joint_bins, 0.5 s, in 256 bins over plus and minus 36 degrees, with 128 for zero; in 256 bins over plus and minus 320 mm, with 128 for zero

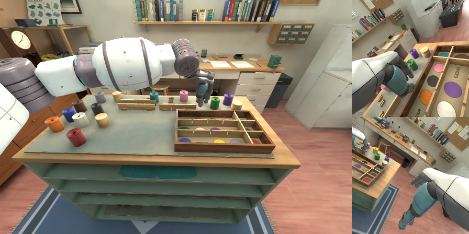R joints 36 81 48 116 88 -103 20, 511 -557 336, 0 0 -100, 100 0 0, 119, tips 21 -14 152, 30 130 154, 6 130 155. L joints 128 30 -87 101 66 -61 43, 802 -84 114, 6 -6 -100, -83 56 -8, 18, tips 21 -39 153, 29 -77 155, 5 -77 154. Torso joints 288. Base. Head 4 38. Camera 262 6 431, 79 6 -61, 7 -100 0

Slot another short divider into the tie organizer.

128 128 128 128 128 128 128 255 128 128 128 128 128 128 128 128 128 132 137 122 126 103 98 186 39 128 128 128 128 128 128 128 128 128 128 128 128 128 128 128
